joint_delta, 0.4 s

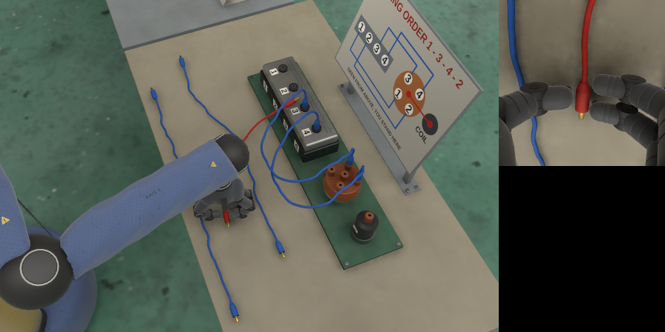R joints -58 32 54 96 -75 -30 119, 19 -828 11, 0 -3 -100, 24 -97 2, 16, tips 0 -20 157, 15 19 159, -15 19 159. Torso joints 930. Base. Camera -581 -921 1251, 52 2 -85, 3 -100 -1

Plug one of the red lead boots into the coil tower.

R507497491489513495487505t500497502i500502502m500502502 B500500500
